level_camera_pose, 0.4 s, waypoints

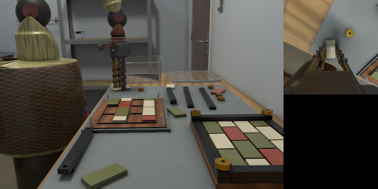R -98 229 1119, 1 100 0, 53 -1 -85, 35. Camera 268, -1 24 97, 100 3 0
R476557530501600500553499415035

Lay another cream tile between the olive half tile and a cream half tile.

R476553529501600500556499417022
